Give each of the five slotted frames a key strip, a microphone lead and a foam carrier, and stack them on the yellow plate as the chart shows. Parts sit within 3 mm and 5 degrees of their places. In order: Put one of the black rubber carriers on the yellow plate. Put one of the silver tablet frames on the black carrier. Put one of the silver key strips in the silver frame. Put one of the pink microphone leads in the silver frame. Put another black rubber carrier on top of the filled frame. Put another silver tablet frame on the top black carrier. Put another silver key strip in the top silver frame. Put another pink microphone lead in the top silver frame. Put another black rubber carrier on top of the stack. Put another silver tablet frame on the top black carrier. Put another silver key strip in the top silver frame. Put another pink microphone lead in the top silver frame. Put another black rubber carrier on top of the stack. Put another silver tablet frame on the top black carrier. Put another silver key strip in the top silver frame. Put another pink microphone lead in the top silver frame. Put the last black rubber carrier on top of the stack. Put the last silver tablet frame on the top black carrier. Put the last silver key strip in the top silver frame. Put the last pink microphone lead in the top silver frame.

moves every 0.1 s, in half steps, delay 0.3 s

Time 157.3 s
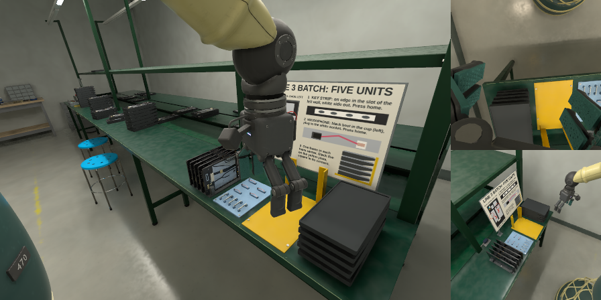C524 R514559329500600500466500594112e430432277

hold
R500498500
R500490500e500490500
R500478500e500478500
R498468501e501466502
R498460501e500460500
R500452500e497456499
R500446500e495456498
R500450500e497456499
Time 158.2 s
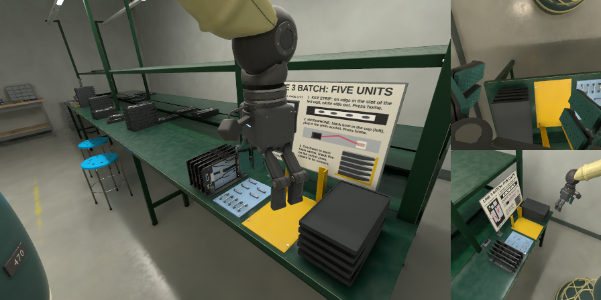C524 R514554329500600500466500594112e429428277

R498454501e499456498
R500456500e500456500
R500456500e500458500
R498460501e500460500
R498462501e503460501
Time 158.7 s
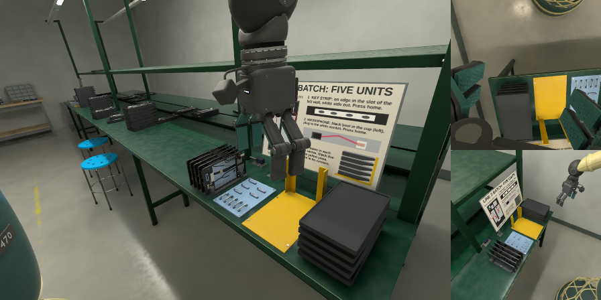C524 R514541329501600500466500594112e429416276

R500460500e503458501
R500456500e500456500
R500456500e500458500
R500458500e501458502
R501458502e500458500
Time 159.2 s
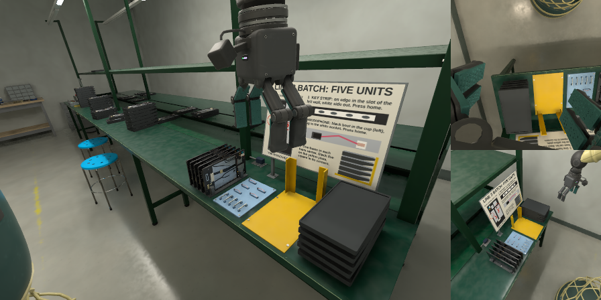C524 R514531329500600500466500594112e429405277

R499458503e500458500
R498458501e500458500
R500458500e500458500
R500458500e500458500
R500458500e500458500
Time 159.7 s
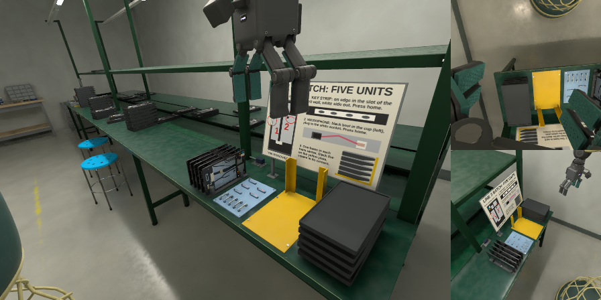C524 R514518329500600500466500594112e429394277

R500458500e500458500
R498464501e503460501
R498474501e506464504
R500486500e505478502
hold
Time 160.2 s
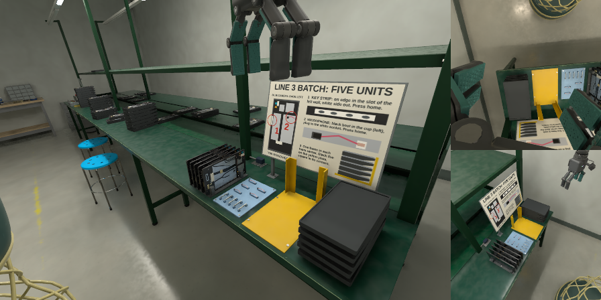C524 R514507329500600500466500594112e429382277

hold
hold
hold
hold
B500500502
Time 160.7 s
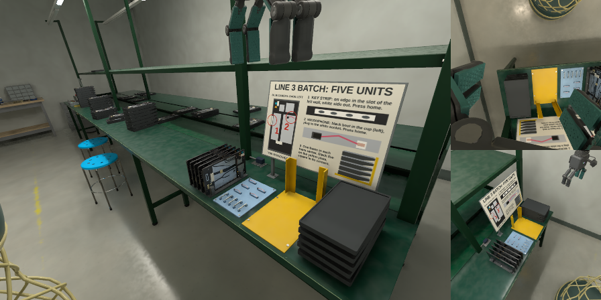C524 R514504329500600500466500594112e430377277

B500500510
B500500523
R499500504 B500500537
R498500507 B500500549
B500500559
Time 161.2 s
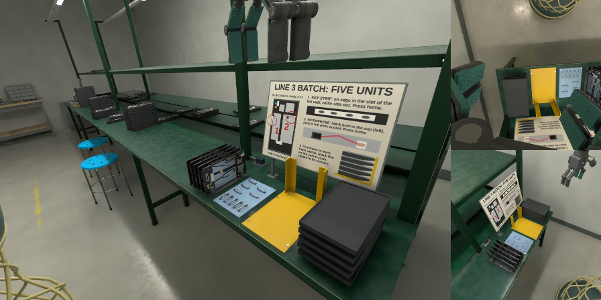C524 R513504332500600500464500593112e430377278

R499498503 B500500568
B500500573
R499500503 B500500575
B500500576
B500500573
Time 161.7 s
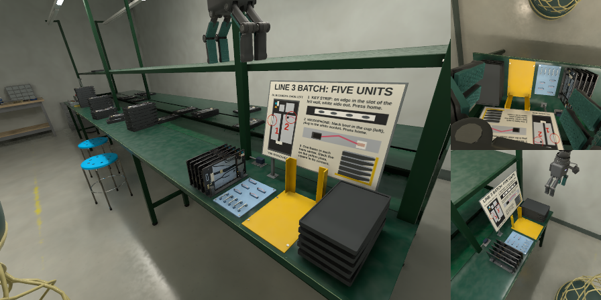C524 R503504366500600500446500584112e433377294

B500500567
B500500559
B500500550
B500500537
R501498497 B500500523
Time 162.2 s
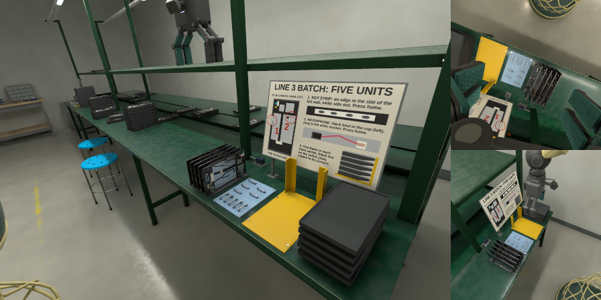C524 R482504402500600500427500568112e431378318

R502498495 B500500510
hold
R501500497
R500500500
hold
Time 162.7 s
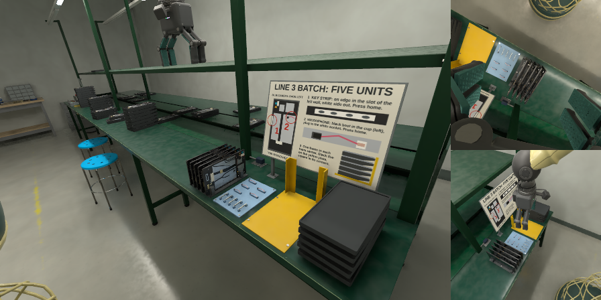C524 R469504417501600500419500559112e429377327

hold
hold
R510502492500508500500
R521506486500520500500
R534510477498530501500
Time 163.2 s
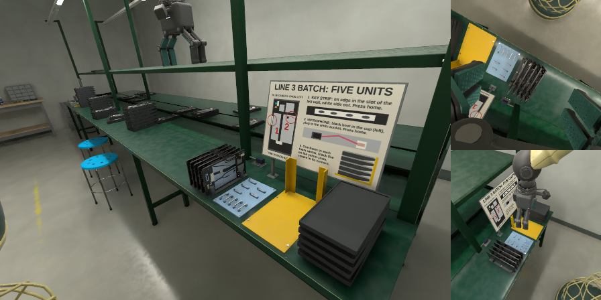C524 R469504417500600500419500559112e429377327

R544514470497540499500
R558518460497552499500
R567520455496560499500
R574522451496566499500
R579526449496570499500
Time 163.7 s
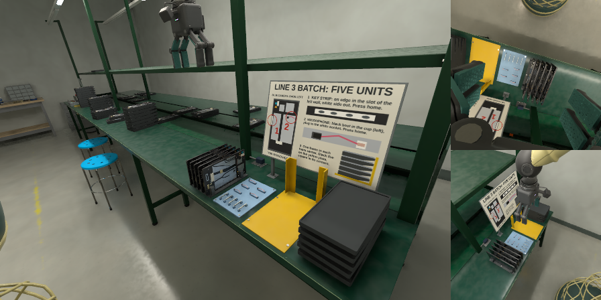C524 R478506411500600499438501578112e428378328

R581526446496572499500
R581524446495572498500
R581524446495572498500
R579526447495570498500
R581528446497570499500
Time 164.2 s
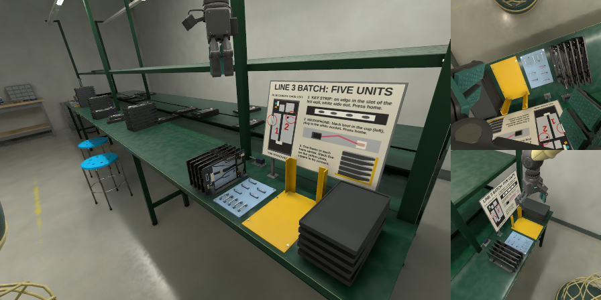C524 R499513397498600496497504600112e429381336

R581532446497572499500
R582542444496572499500
R581550446496572499500
R579560449498572501500
R579568447499570503500
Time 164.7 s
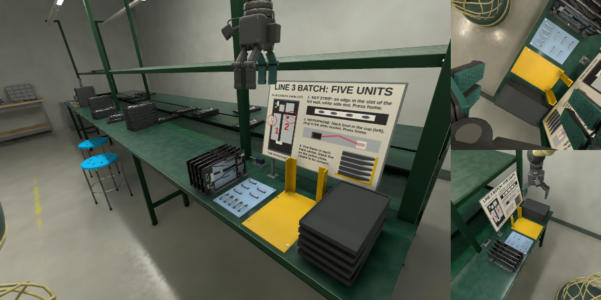C524 R521521383495600495560507579112e436388345

R580574444499570503500
R581576446499572503500
R579576447500572500500
R579576447500572500500
R579574447501570502500
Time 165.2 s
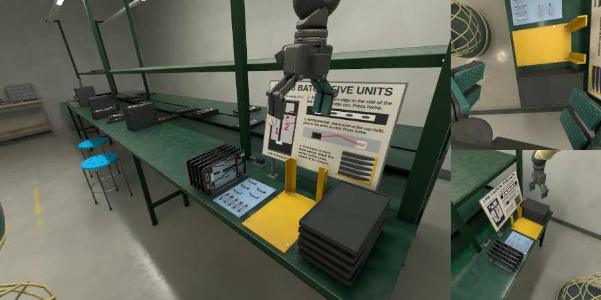C524 R542538368490599499596510524112e455402354

R579574447501570502500
R576572450498566501500
R567564455498560501500
R553552464500550500500
R543542472502540499500
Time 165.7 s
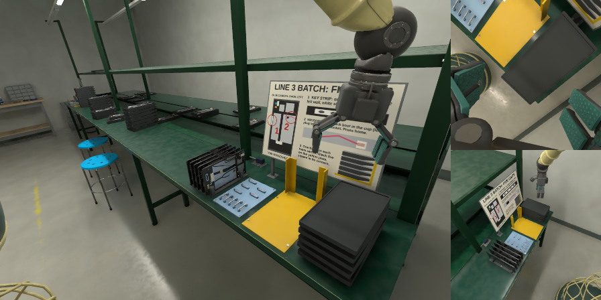C524 R564558353488599506590513459112e478420356

R531530479502528499500
R521520486500520500500
R511508494
hold
hold
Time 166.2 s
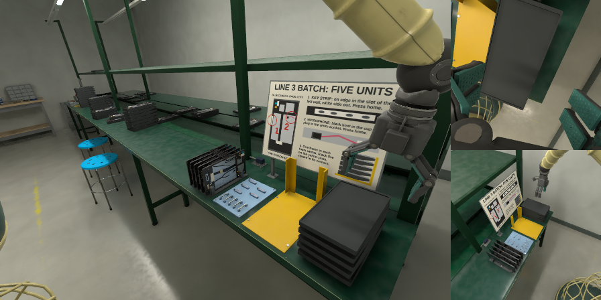C524 R577570345490599510568514428112e492434354

hold
hold
hold
R497500503
R497498503
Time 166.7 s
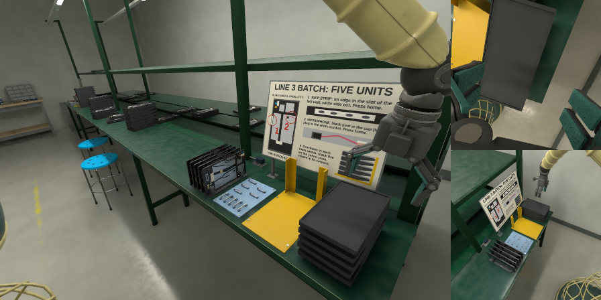C524 R578571345490599510566514426112e493436354

hold
hold
hold
R501522497500502500460
R507546495500502500460
R511566494500500500460
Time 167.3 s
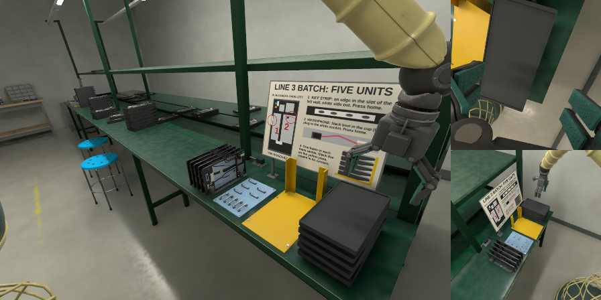C524 R577571345490599510566514426112e493436354

R511572494501500497460
R505564496501500497460
R499550498499500498460
R497526499500500500471
R498508501
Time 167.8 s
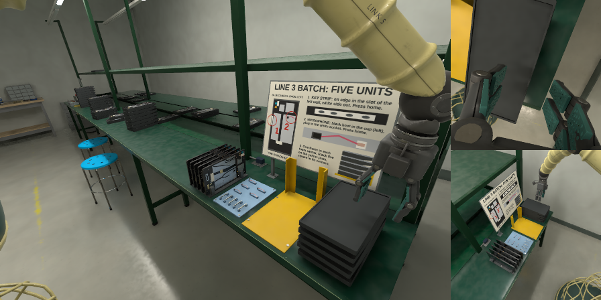C524 R579584344490599510566514426056e498444353

hold
hold
hold
hold
R498500501
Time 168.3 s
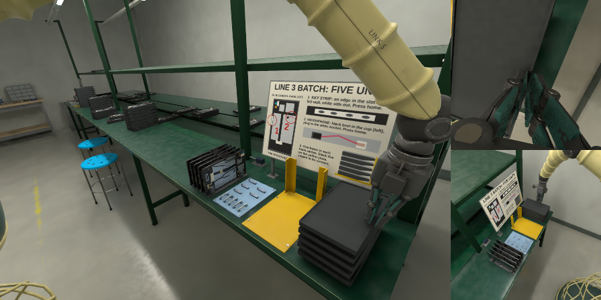C524 R580591344490599510566514426009e501449352

R498504501
R498506501501500497500
R498506501
R497506499
R497508499
R498510501
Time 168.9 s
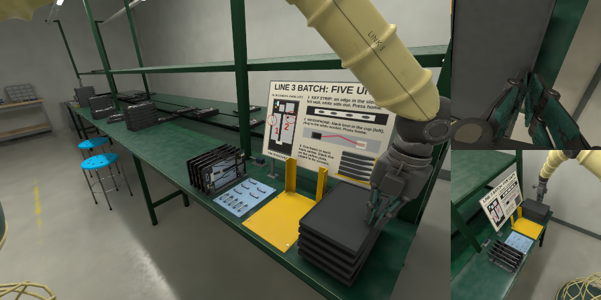C524 R579592344491599511566514426009e501449352

R500510500
R500510500
R498498501
hold
hold
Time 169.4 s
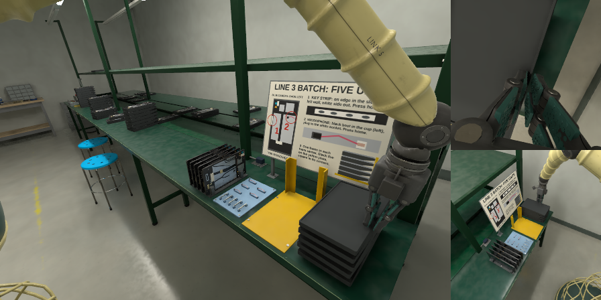C524 R579594344491599511566514426009e502450352

hold
hold
hold
R501500502
R501500502500500500491
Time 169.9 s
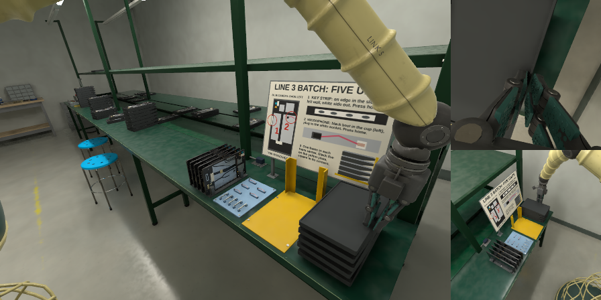C524 R579594344492599511566514426009e502449352

hold
hold
hold
hold
R498492501
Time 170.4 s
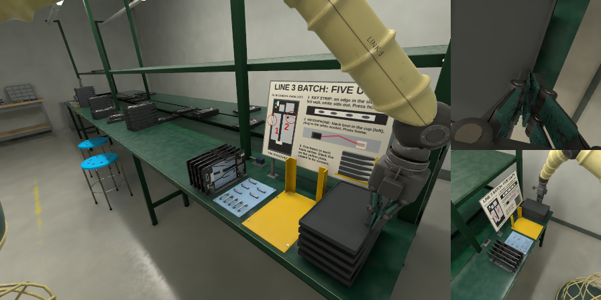C524 R579594344491599511566514426003e502450352

R498486501
R500488500
hold
hold
R498498501
R497496499
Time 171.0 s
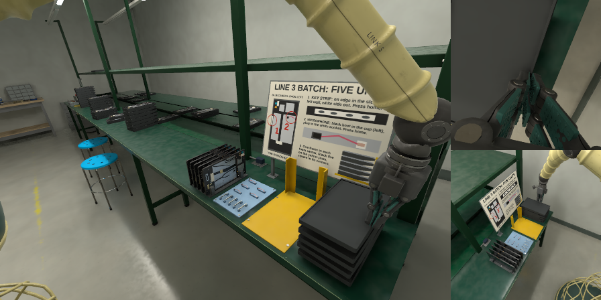C524 R579592344492599511566514426003e501449352

R491490493500492500500
R483488489500482500500
R479490495500472500500
R480496503499462503500
R482498515499454503500
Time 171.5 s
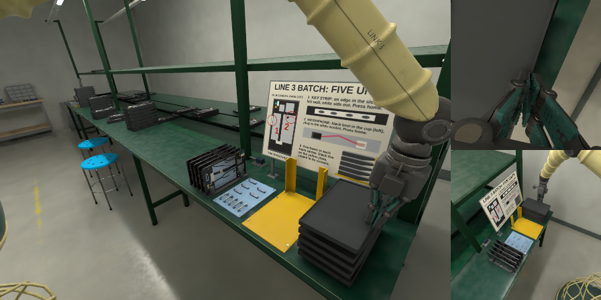C524 R578591343491599511569514429003e501448352

R485500524500450500500
R487498528500448500500
R485496529500446500500
R485498529500446500500
R485498529502448499500
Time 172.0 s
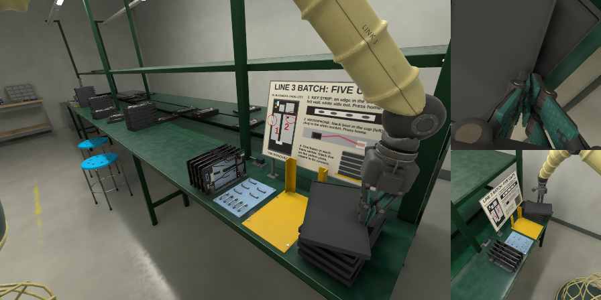C524 R574591346487599506591514461003e500445351

R485498529503448501500
R485498529501448502500
R482500532500446500500
R477500536500446500500
R466498542500448500500
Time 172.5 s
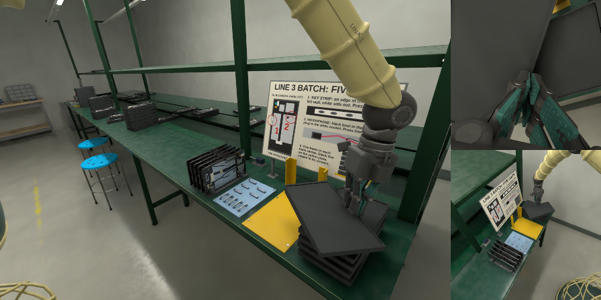C524 R571590353486599500599514505003e499443352

R458496544500448500500
R453496548500446500500
R454498550500446500500
R454500550500448500500
R454500550500448500500
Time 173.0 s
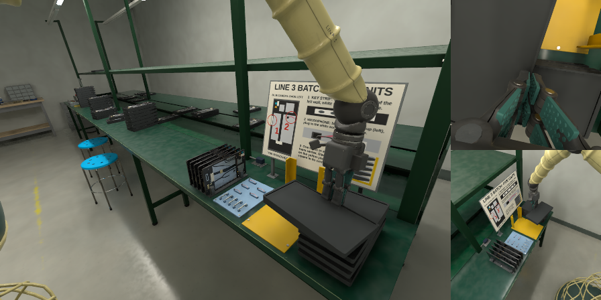C524 R562590364488599492582514556003e494441356

R453498546501446502500
R450496543501446502500
R448498539500448500500
R448498538500448500500
R447500536500448500500
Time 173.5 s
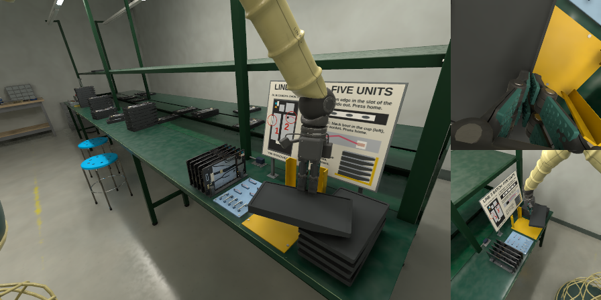C524 R550590377493599488544514589003e487437362

R447498536501448502500
R449498535501446502500
R453498534500446500500
R456500530500448500500
R459500527500448500500
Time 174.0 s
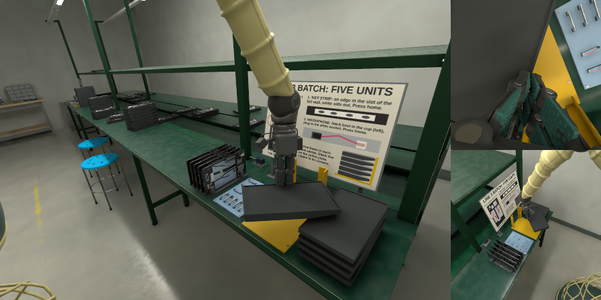C524 R536590387500599486497514599003e479432366

R464502523502450499500
R467512522503454501500
R476542517501466502500
R488570513500480500500
R496584508500490500500
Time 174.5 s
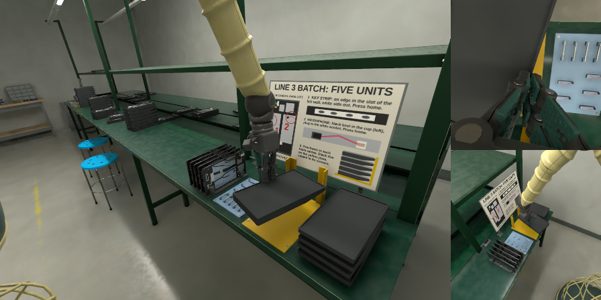C524 R525591395507599488451514586003e474429368

R499580503
R500564500
R500548500
R500526500
hold
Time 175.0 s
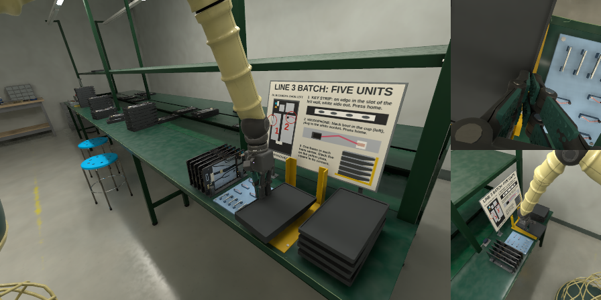C524 R523608397508599489439514578003e478442373

hold
hold
hold
hold
hold
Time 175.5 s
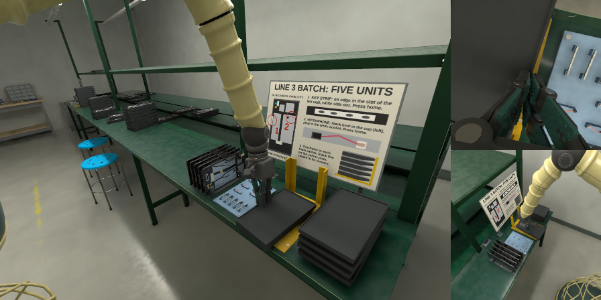C524 R523615397508599489439513578003e479447375

R499498498
hold
hold
hold
R506506504499500498500
R512512511
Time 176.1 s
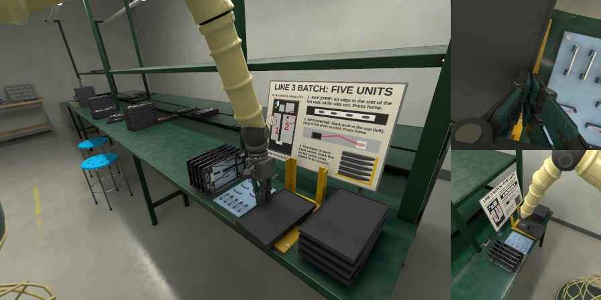C524 R523614397508599489439513578003e479447375

R515510512
R512504511
R508500510
R503500509
R507500508500498500500
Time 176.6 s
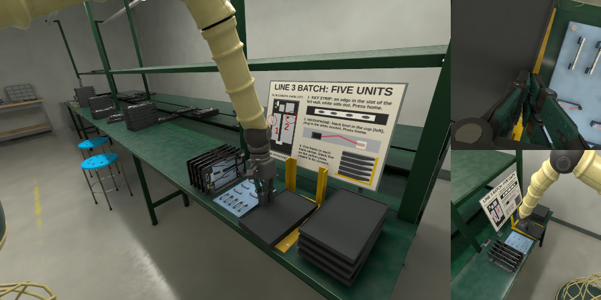C524 R525616399508599489439514578003e480450376

R513498508500494500500
R518498504500492500500
R517500500500490500500
R509502501
R503502501
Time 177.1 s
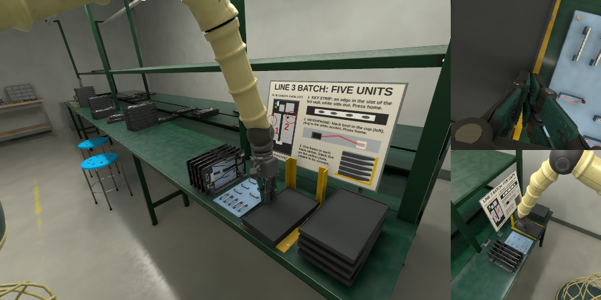C524 R528616401509599489437514576003e481451376

hold
hold
R500500500500500500514
R500500500500500500503
R498498501
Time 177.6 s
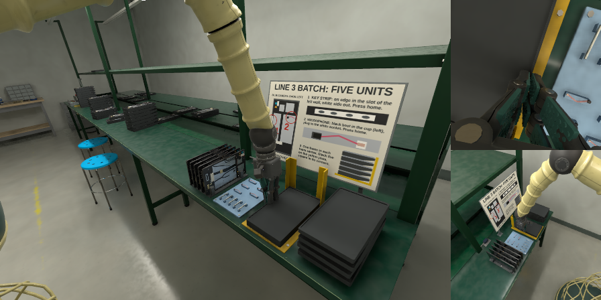C524 R530617401509599489434514574003e482452375

R498490501
R500484500
R500486500
hold
hold
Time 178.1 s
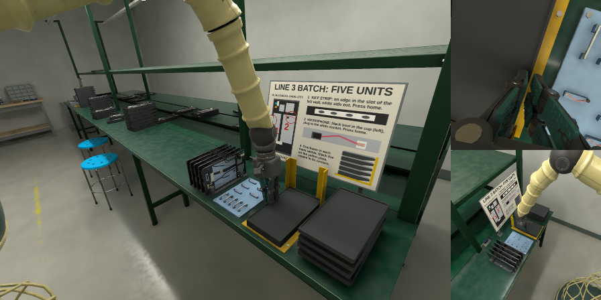C524 R530616401509599490434514574008e482452375

hold
R486488514503500501504
R471474527506500504500
R463464532515500512500
R461462528525500523500
R461458528534500530500e597472379
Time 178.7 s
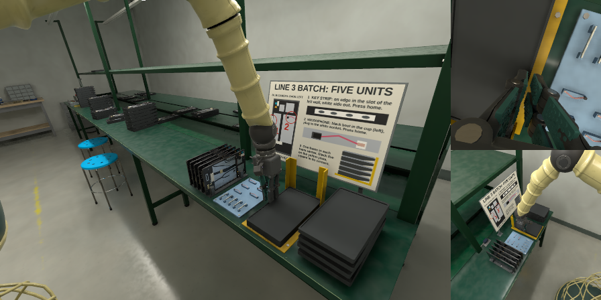C524 R530615402509599490434514574008e482449374

R457454530538500535500e603486364
R453448536541500539500e604504355
R451446536544500540500e601522352
R453452534544500542500e596548358
R456460530544500542500e589570367
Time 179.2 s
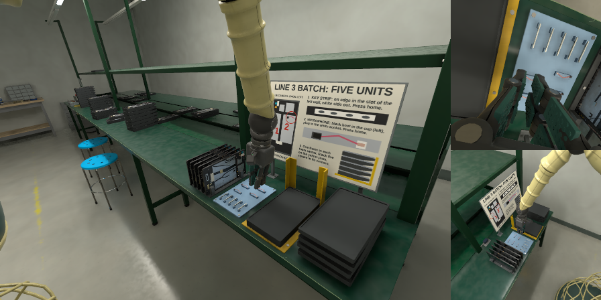C524 R518604411488598513434482573012e498442352

R459476529546500539500e584598373
R461488528546500539500e579628381
R464498525544500542500e565642396
R469504521544502540500e546640426
R471508521543502538500e529626456
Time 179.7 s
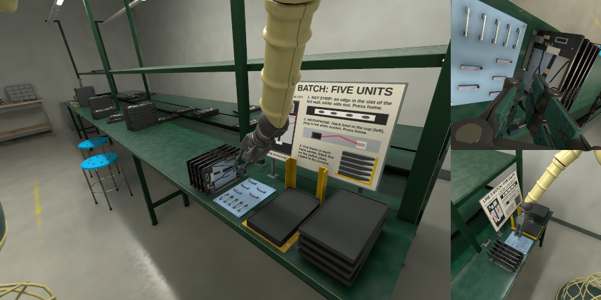C524 R506593420457577548449436557012e520454319

R469508521542502536500e517612481
R473508520537502532500e509600490
R478508516531502527500
R480508516523502522500
R483508517515502514500
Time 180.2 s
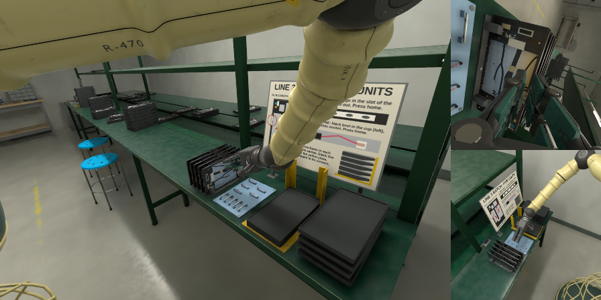C524 R496594426437536569476407526012e531486304

R487506511509500507500
hold
hold
hold
hold
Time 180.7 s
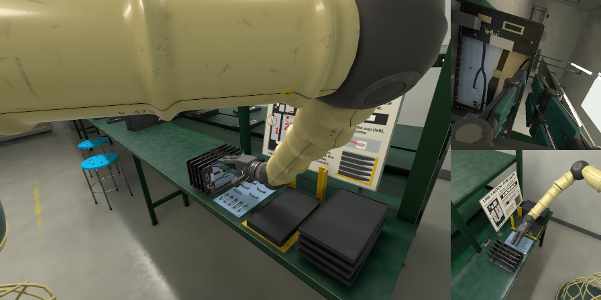C524 R492596431433512574492401509012e531502305

hold
hold
R498500501
R498500501
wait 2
R496498501
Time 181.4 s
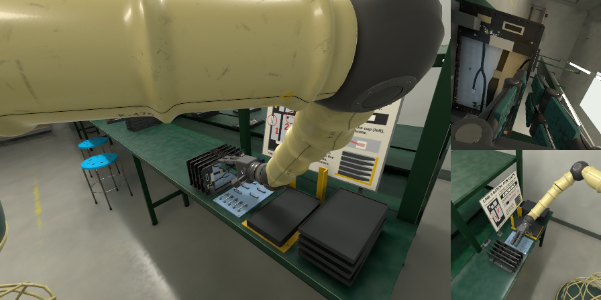C524 R492596431433512574492401509012e531503305

R493500505
R490502508
R490502508
R490502508
R492502507499500498500
R492502507
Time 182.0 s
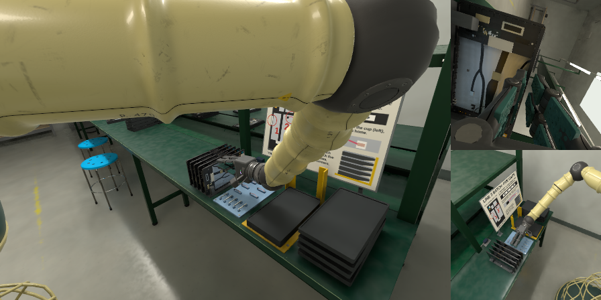C524 R490596432433512574492401509012e531503305

R492500507
R490500508
R493500509
R493500509
R492500507
